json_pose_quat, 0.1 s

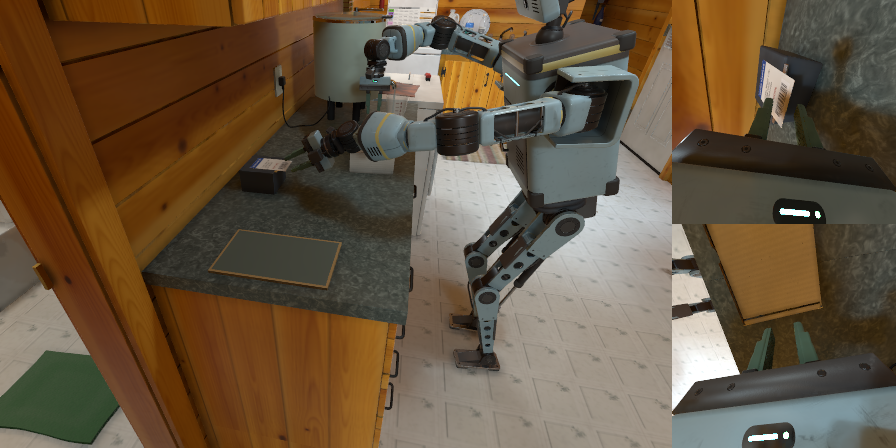R 564 -150 147, -1 13 -99, 100 3 -1, 28. L 789 233 86, 88 -4 -48, -47 2 -88, 31. Base. Camera 510 1249 564, 11 -82 -56, -99 -14 1
{"right": {"position": [0.564, -0.150, 0.147], "rotation": [0.049, -0.694, -0.717, -0.043], "gripper": 0.028}, "left": {"position": [0.789, 0.233, 0.086], "rotation": [0.354, -0.594, 0.621, -0.370], "gripper": 0.031}, "base": [0.000, 0.000, 0.000]}

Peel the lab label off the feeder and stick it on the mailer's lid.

{"right": {"position": [0.564, -0.150, 0.148]}, "left": {"position": [0.799, 0.232, 0.084], "rotation": [0.355, -0.594, 0.620, -0.370]}}
